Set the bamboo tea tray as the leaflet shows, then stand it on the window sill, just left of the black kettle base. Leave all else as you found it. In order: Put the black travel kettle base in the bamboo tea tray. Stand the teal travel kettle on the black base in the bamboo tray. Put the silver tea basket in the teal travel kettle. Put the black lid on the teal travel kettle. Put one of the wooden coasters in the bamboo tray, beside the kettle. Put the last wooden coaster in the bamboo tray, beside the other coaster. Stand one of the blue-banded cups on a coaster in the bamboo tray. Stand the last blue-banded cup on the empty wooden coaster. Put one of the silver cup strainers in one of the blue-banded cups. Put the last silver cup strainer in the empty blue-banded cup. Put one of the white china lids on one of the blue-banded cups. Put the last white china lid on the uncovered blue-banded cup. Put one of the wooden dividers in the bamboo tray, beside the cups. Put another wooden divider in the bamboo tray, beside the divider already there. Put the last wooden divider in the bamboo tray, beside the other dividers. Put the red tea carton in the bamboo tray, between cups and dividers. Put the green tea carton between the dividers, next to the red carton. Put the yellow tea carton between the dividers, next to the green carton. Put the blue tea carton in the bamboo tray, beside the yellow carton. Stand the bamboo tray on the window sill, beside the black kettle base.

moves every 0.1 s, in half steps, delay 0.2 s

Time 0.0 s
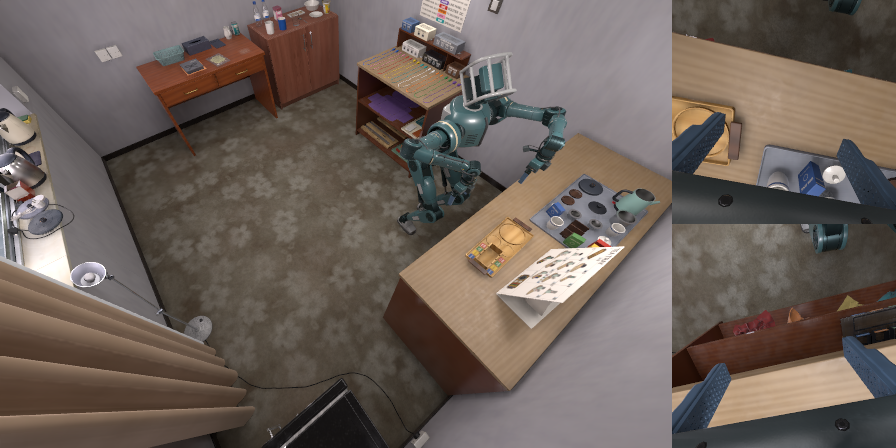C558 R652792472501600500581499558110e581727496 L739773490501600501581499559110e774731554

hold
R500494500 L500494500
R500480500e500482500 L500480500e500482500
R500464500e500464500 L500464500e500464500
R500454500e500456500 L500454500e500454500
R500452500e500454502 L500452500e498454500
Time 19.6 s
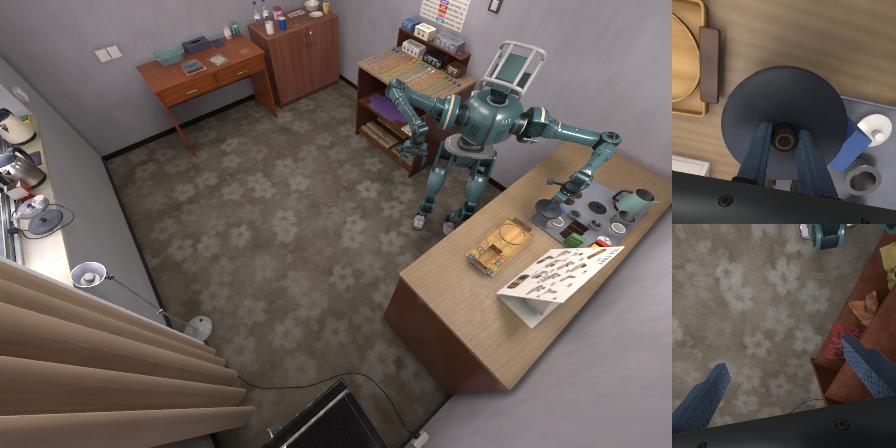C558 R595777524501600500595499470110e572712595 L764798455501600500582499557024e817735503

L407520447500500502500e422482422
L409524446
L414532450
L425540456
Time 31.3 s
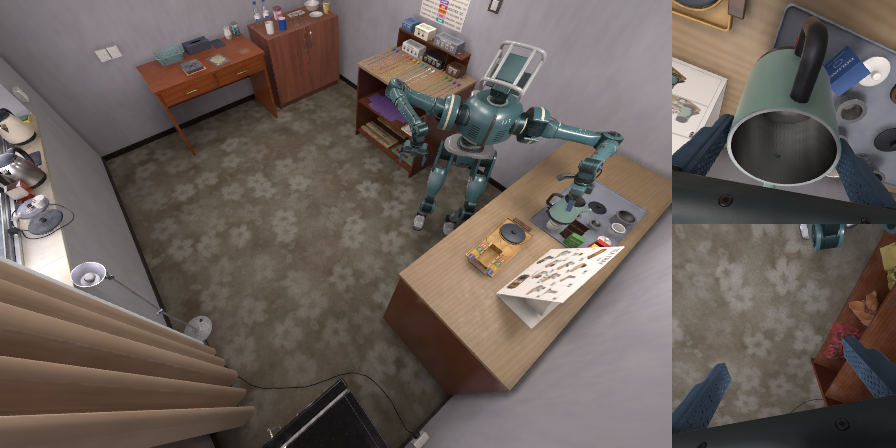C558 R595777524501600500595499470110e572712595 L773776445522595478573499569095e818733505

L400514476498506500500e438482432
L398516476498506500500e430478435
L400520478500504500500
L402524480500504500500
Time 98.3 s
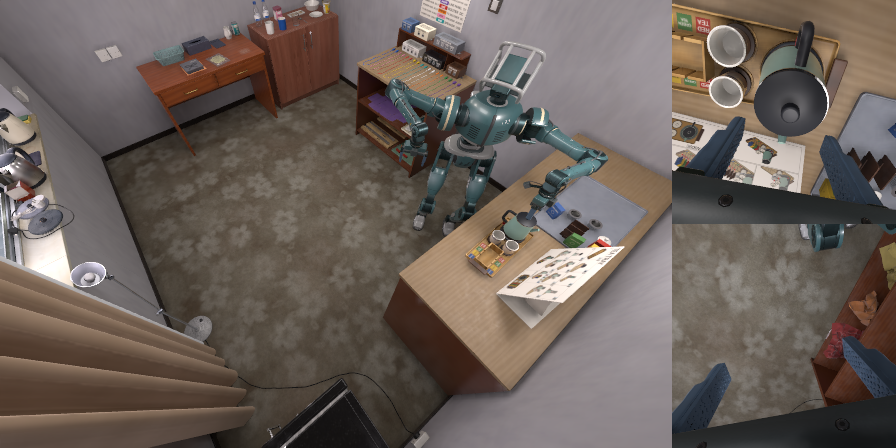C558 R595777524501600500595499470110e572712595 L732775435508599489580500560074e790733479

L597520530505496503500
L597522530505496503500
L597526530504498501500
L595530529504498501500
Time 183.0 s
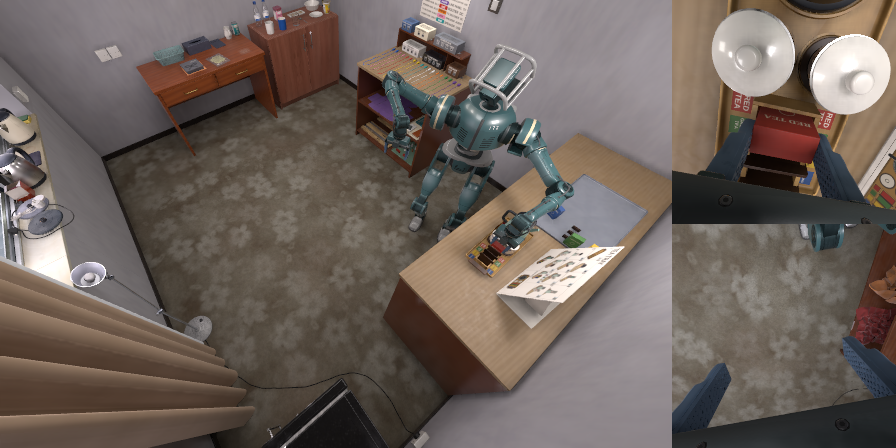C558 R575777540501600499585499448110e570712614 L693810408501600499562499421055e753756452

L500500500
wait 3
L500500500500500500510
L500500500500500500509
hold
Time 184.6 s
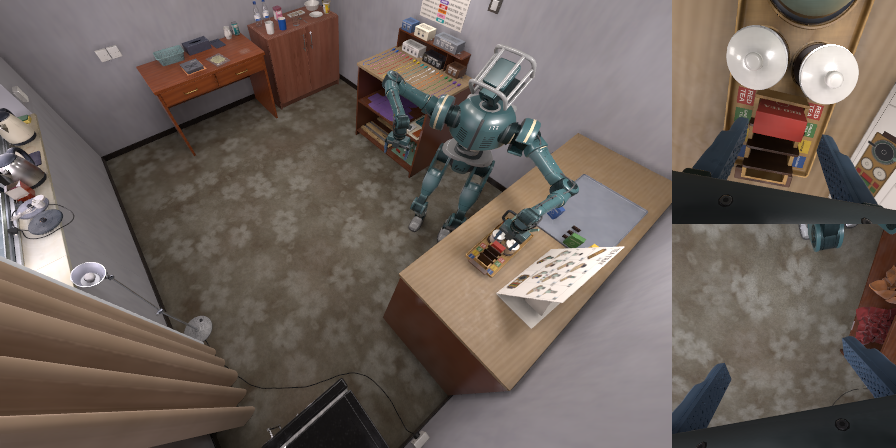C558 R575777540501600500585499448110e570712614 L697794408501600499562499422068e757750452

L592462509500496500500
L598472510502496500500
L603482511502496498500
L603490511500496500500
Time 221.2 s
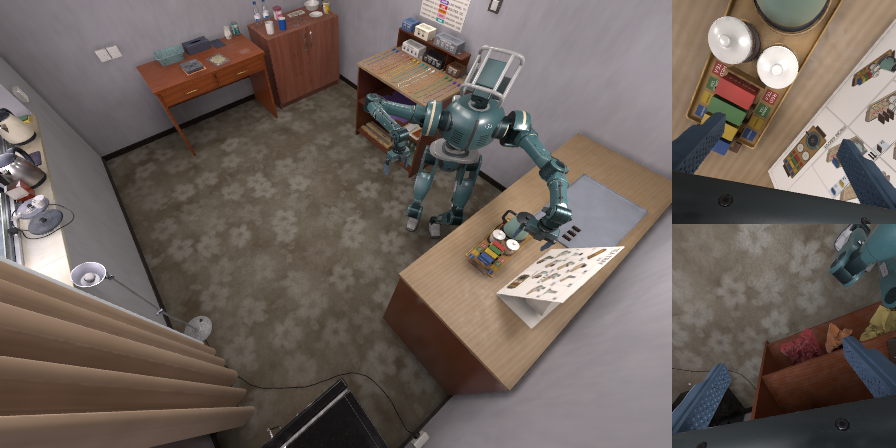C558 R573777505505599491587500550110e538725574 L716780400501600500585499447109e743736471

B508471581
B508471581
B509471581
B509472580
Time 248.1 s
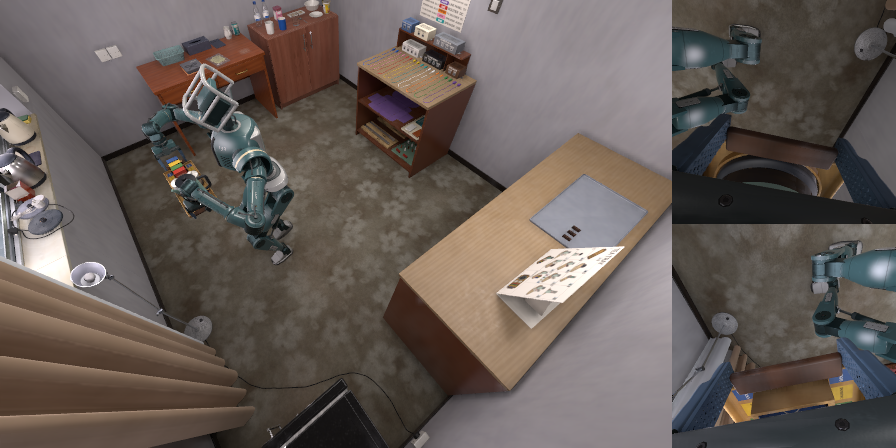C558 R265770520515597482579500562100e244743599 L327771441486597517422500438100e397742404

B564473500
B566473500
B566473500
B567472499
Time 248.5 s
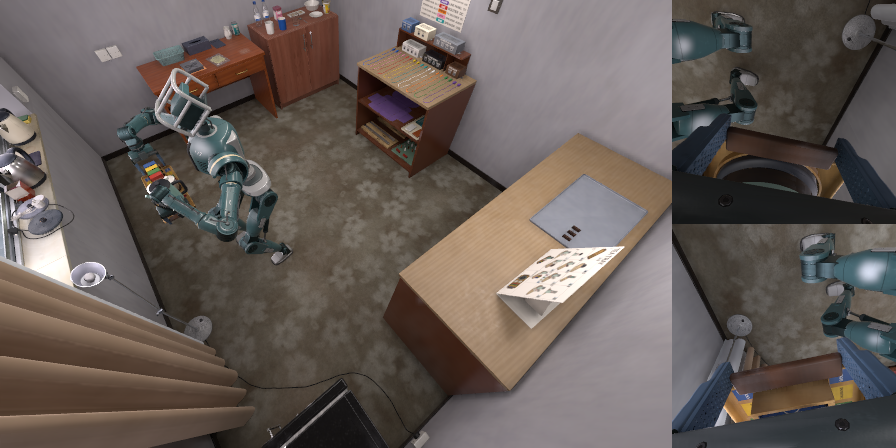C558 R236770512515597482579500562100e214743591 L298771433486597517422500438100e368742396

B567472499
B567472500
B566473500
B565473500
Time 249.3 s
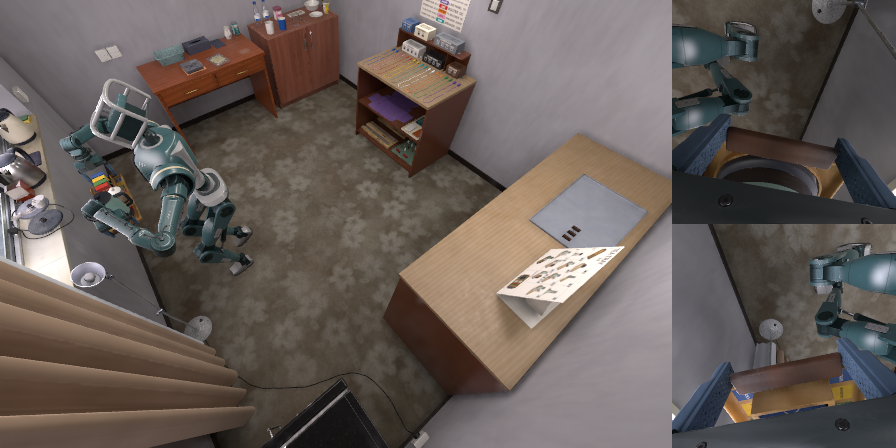C558 R175770496515597482579500562100e154743575 L237771416486597517422500438100e307742379

B554478500
B550479500
B546481500
B542483500
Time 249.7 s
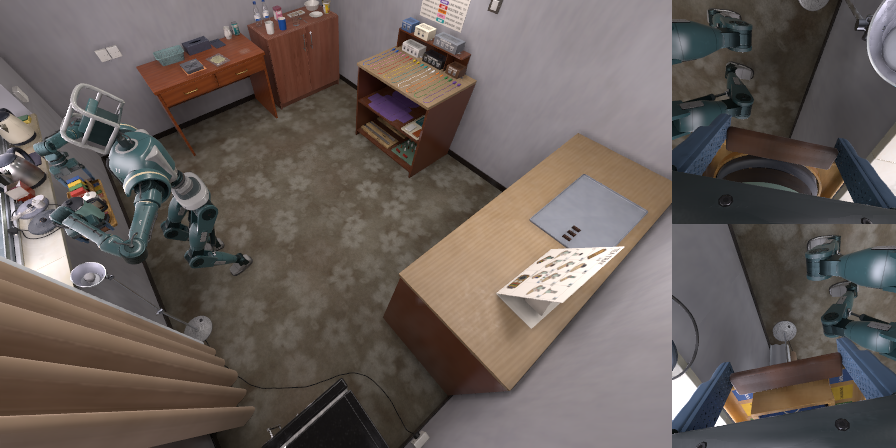C558 R149770489515597482579500562100e129743568 L211771409486597517422500438100e282742372

B538484500
B533486500
B528488500
B523491500
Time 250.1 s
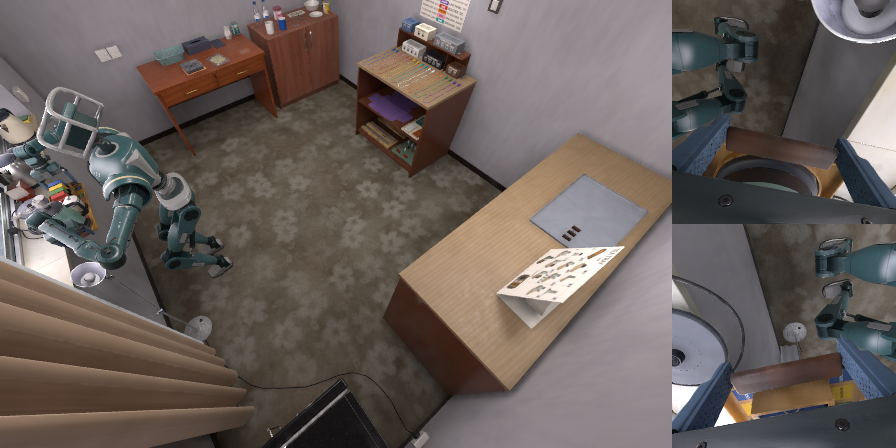C558 R130770484515597482579500562100e111743564 L192771404486597518422500438100e264742367

B518493500
B513495500
B507497500
hold
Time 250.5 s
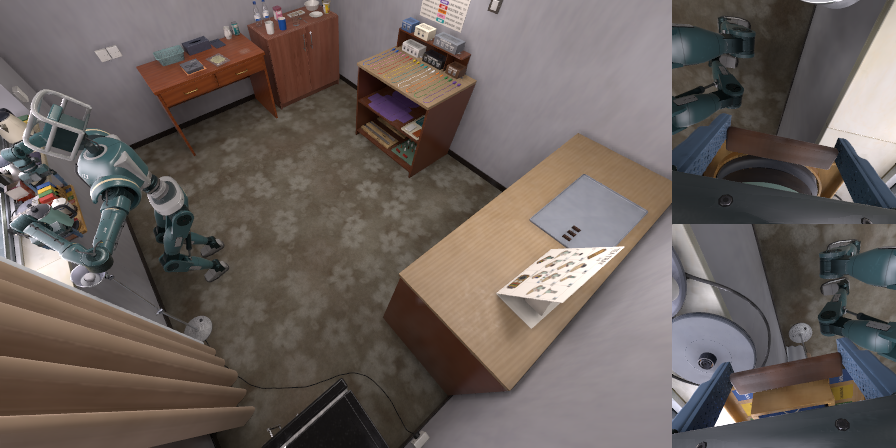C558 R120770481515597482579500562100e102743561 L183771401486597518422500438100e255742365

hold
hold
hold
R496494488500500500500 L498494486500500500500
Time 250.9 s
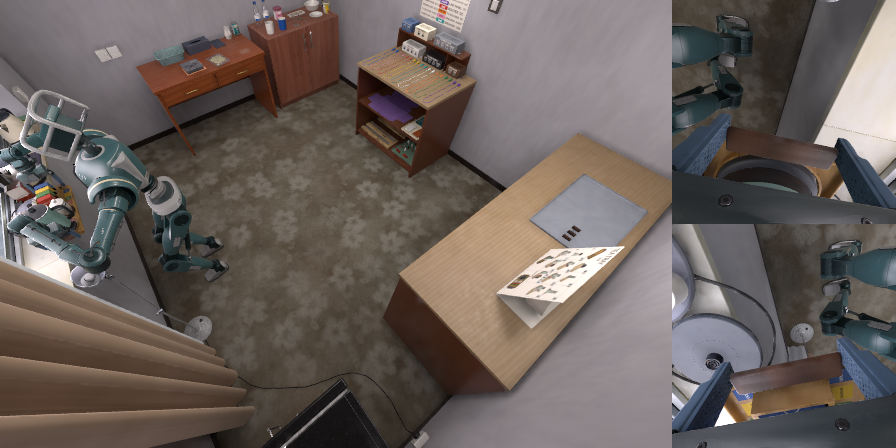C558 R120770481515597482579500562100e102743561 L182771401486597517422500438100e255742365

R494494471 L494494471
R489494453 L489494451
R485494440 L485494440
R484494430 L482492430
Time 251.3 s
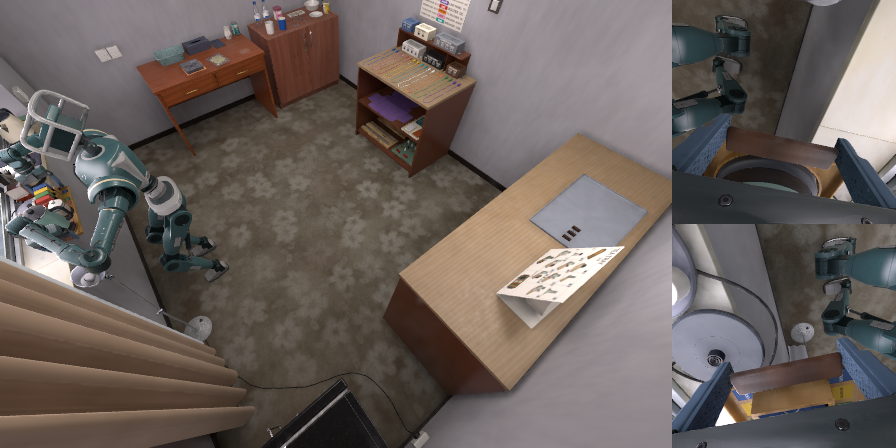C558 R118770476515597482579500562100e100743555 L181770397486597518422500438100e255743365

R483492424 L481490424
R482492420498500500500 L480490420
R483492422 L481490422
R483492422 L481490422
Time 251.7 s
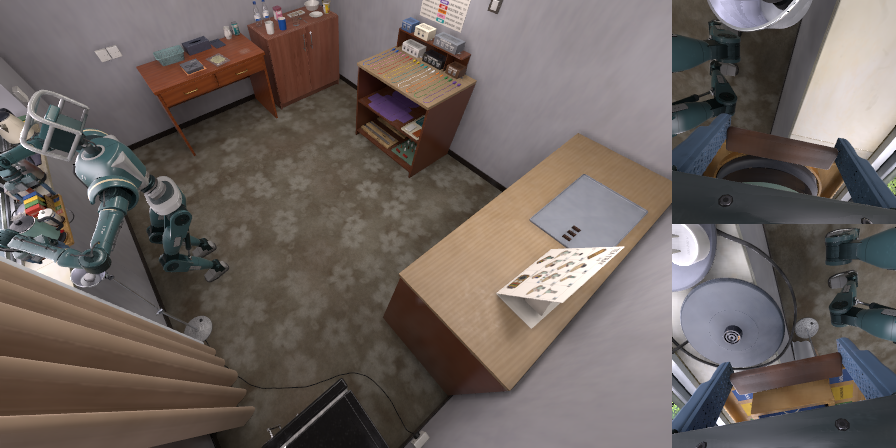C558 R115769461515597482579499561100e097743538 L177770381486597518421500438100e254743365

R482492420 L481490422500502502500
R484492419498500500500 L481492422
R486492419 L485492421
R498492419e514484429 L495490422
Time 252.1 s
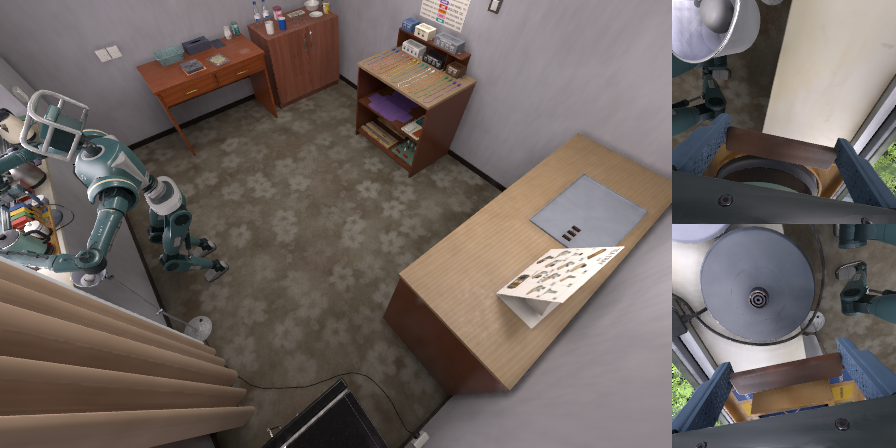C558 R111769443515597482579499561100e097742521 L173769363487597518421500438100e248743364

R511496422e518486431 L507494424e488490500
R521514434e518498443 L515512435e500492500
R521534450498502500500e514510460 L515532449
R514550472 L508548473
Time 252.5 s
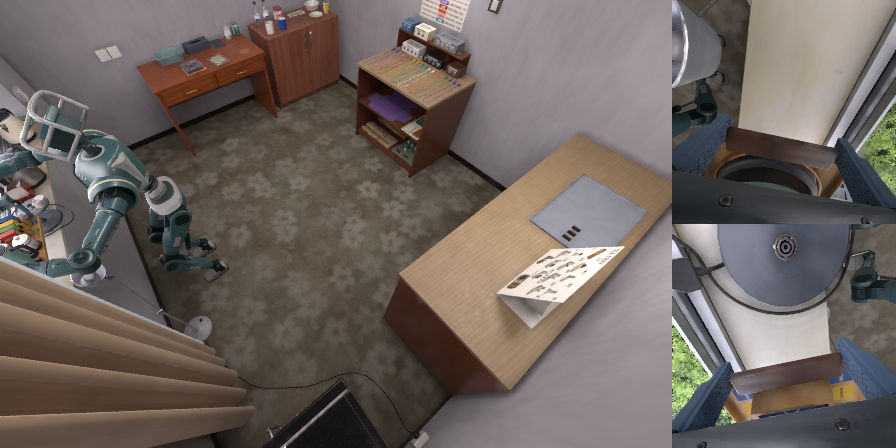C558 R111769426515597483579499561100e101740506 L173770346486597518421500439100e245742364

R506554489 L503552492
R504548499 L500548500
R502538502 L498540502
R502530502 L499530504
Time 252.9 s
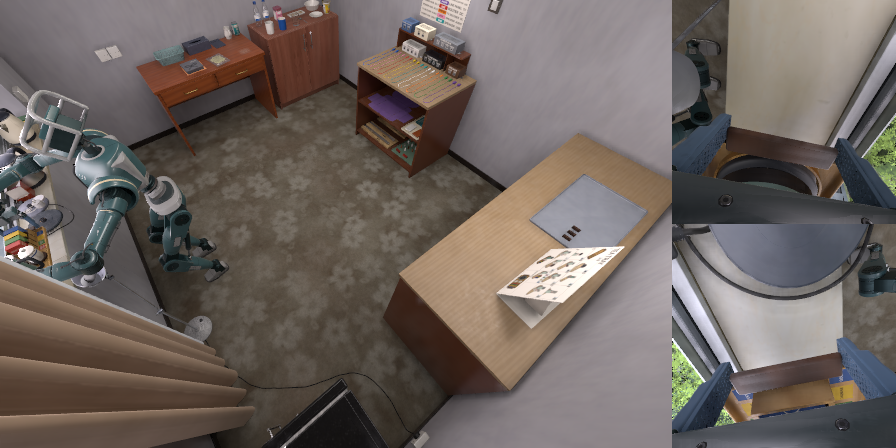C558 R113781421514597482580499560100e102746504 L175782340486597518421500439100e247746364

R502520502 L499520504
R502508502 L498508502
hold
hold
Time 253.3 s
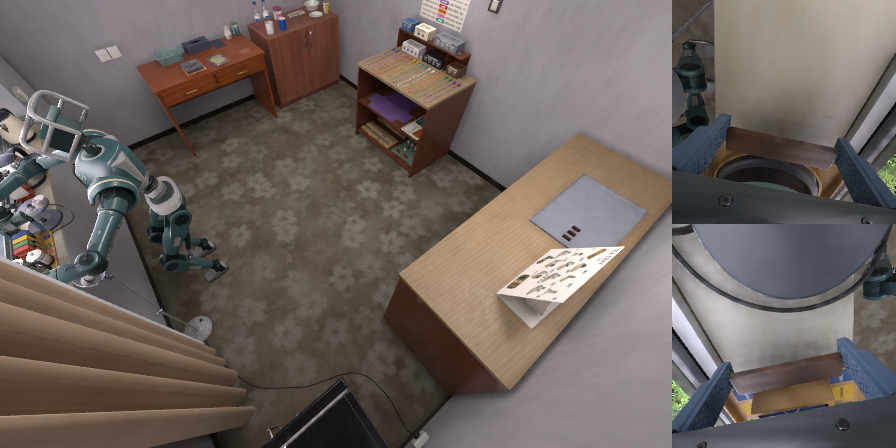C558 R113788421514597482580500560100e102749505 L175789340486597518420500439100e248748365

hold
R504504499 L501504504
R506516499 L503516504
R506522501 L502522502
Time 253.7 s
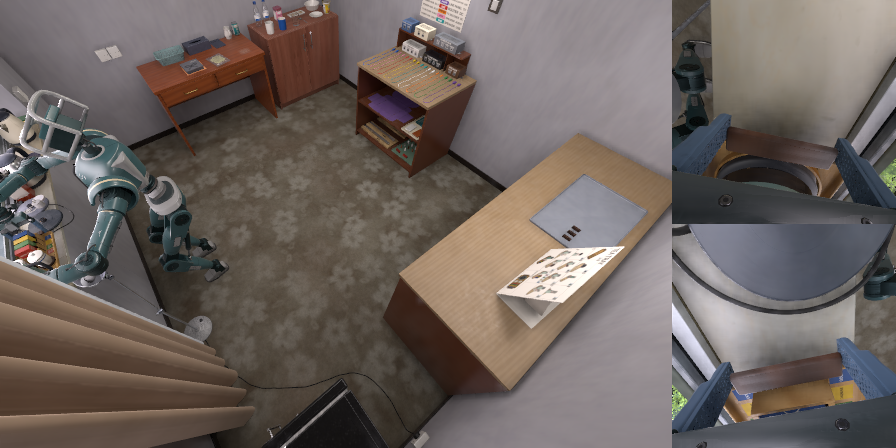C558 R113789421514597482580500560100e102749505 L175790340486597518420500439100e248748365

R504522501 L500522502
R504522499 L499522504
R504522499 L498522502
R504516499 L498516502
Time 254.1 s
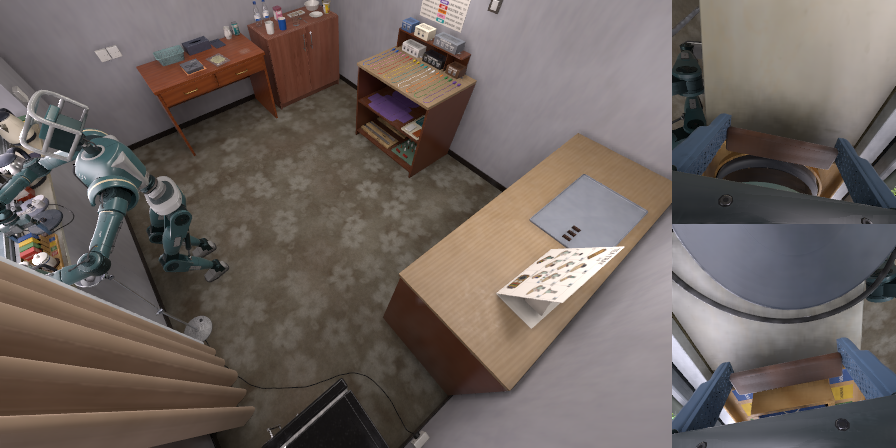C558 R114796421514597482580500560100e102753505 L175796340486597518420500440100e249750365

R502510500 L499510504
L499504504
R502504500
hold
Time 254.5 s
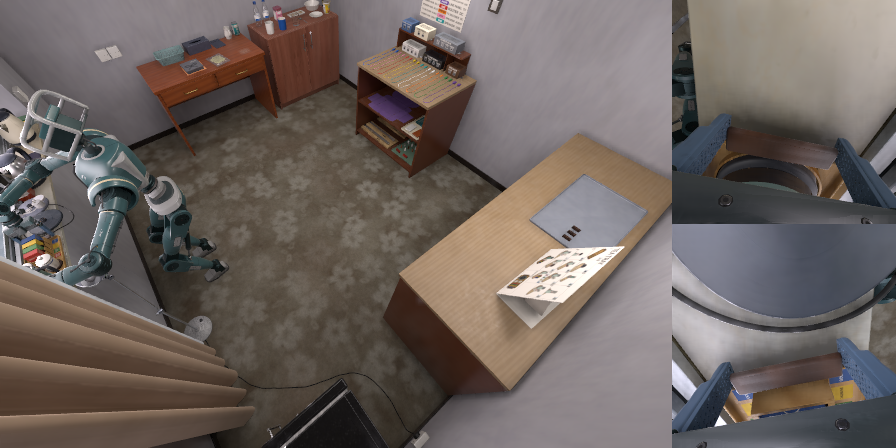C558 R114798421514597482580500560100e103754505 L175799340486597518420500440100e249751365

hold
R504508499498500498510 L499510504500498500510
hold
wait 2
R498500502
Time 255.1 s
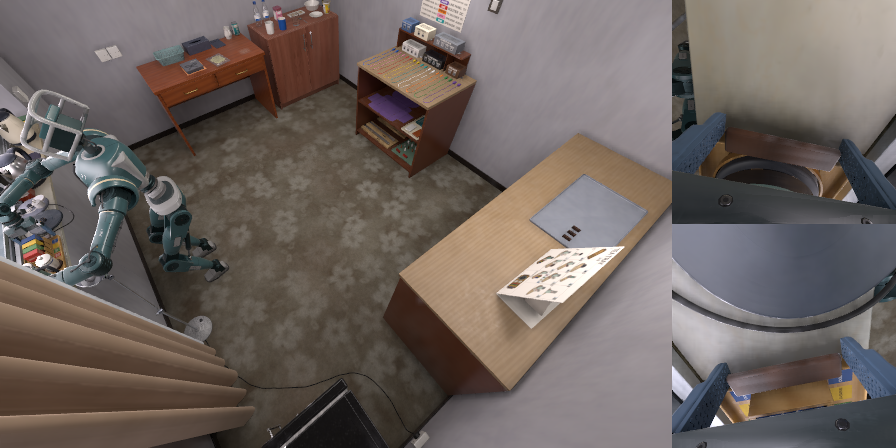C558 R114799421515597481580500560110e103755506 L175800340486597518421500439110e249752365

hold
hold
hold
R499476504 L504476497
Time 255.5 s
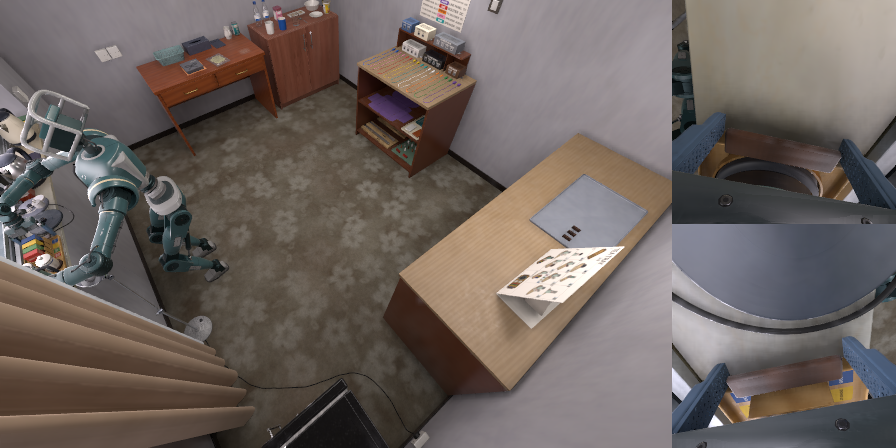C558 R114799421515597481580500560110e103755506 L175800340486597518421500439110e249752365

R497450508e492470503 L507450495
R498424512 L512422496
R502410514 L516408498500502500500e506464497
R511402517 L521400505
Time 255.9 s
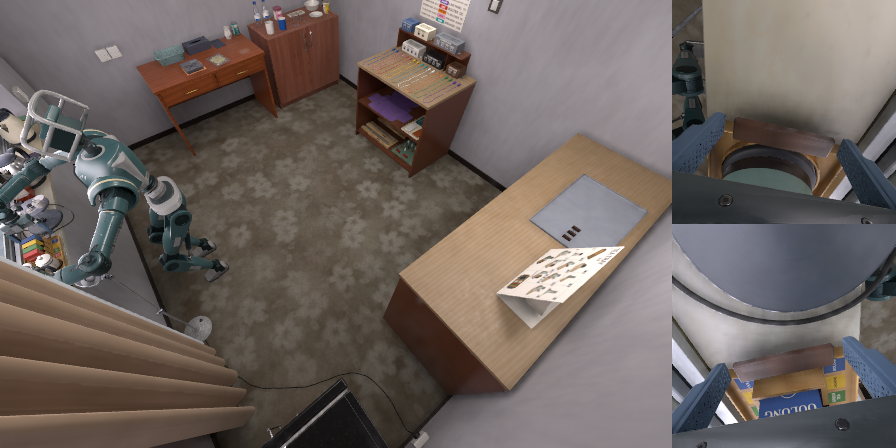C558 R114789422514597481580500560110e101750507 L176790340486597518421500439110e249749365

R520404523 L526404514
R537422535 L543422530
R557440546 L559442544
R573464554 L569464559500500500500
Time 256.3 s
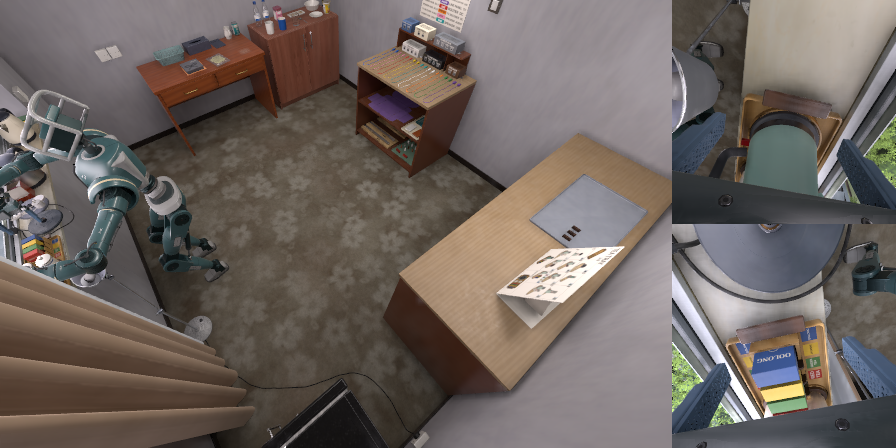C558 R118769428515597481580500560110e100741509 L183770343486597518420500439110e254742365

R579484559e492492527 L576482566
R582494563e494492525 L577494568
R582496563 L577496568
R575496556 L572498562
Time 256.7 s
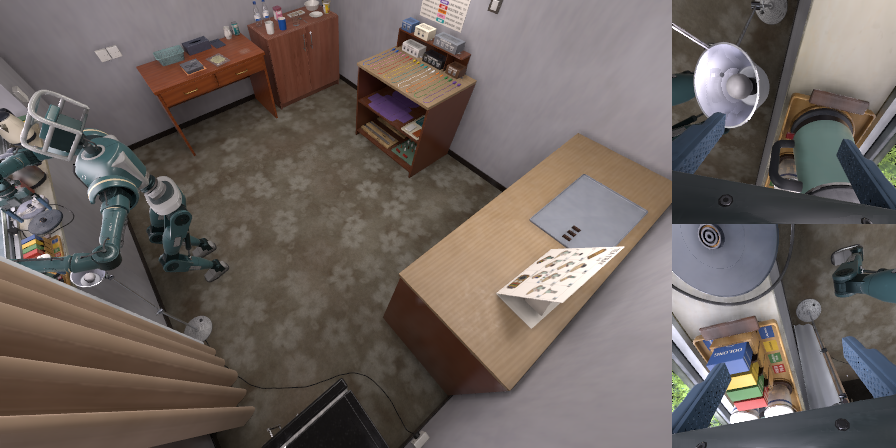C558 R135764440514597481580500560110e098739515 L199764356486597517421499439110e272740369

R568498549 L563498556
R554498539 L549498545
R539498529 L535498533
R520500515 L519500517
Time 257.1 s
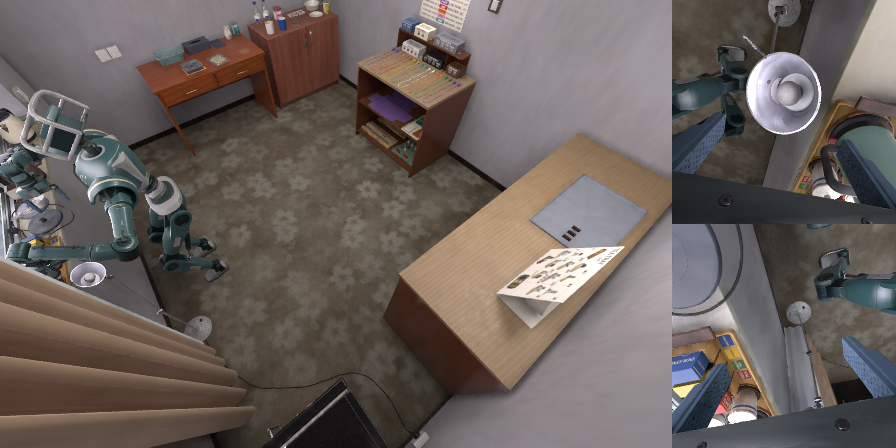C558 R150763451514597481580500560110e098738516 L212764369486597517421499439110e288737377

hold
hold
hold
hold
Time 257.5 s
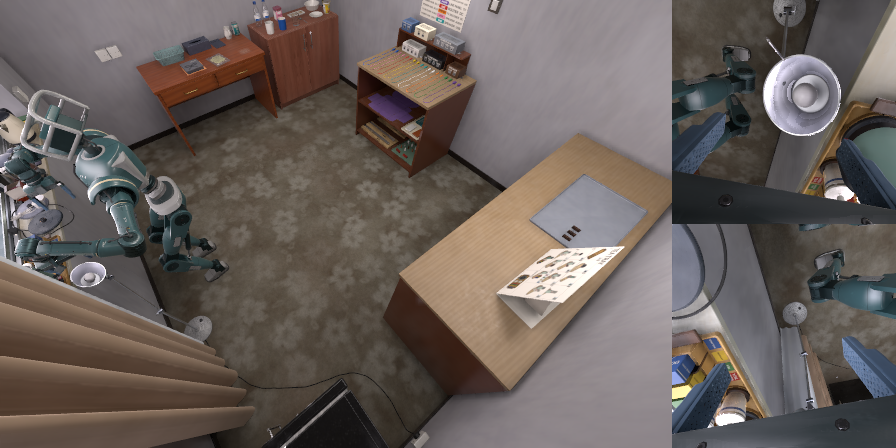C558 R152763453515597481580500560110e098737516 L215764371486597518420499439110e290737379

hold
hold
hold
hold
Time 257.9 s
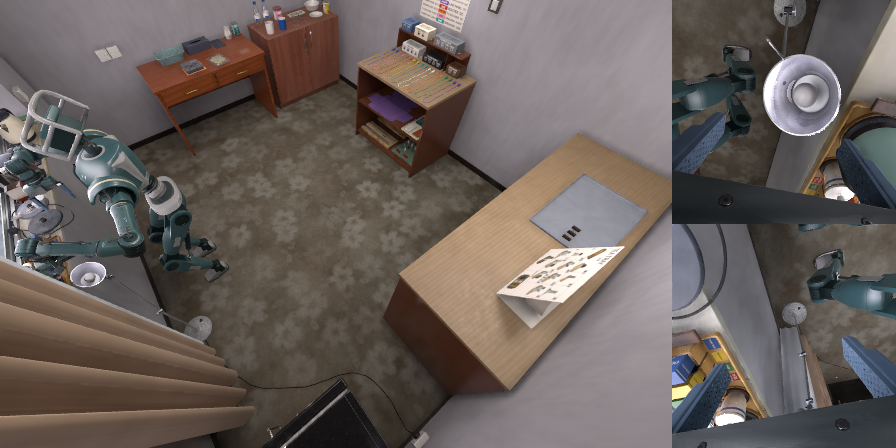C558 R152763453515597481580500560110e098737516 L215764371486597518420500439110e290737379

hold
hold
hold
hold
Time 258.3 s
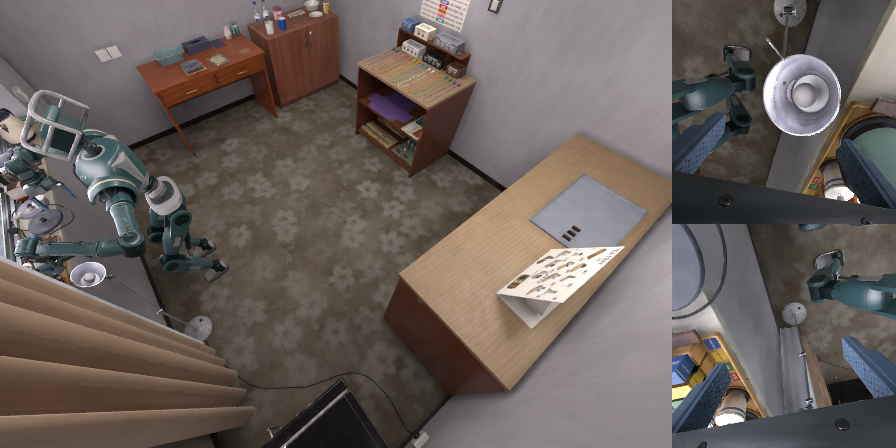C558 R152763453515597481580500560110e098737516 L215764371486597518420500439110e290737379

done
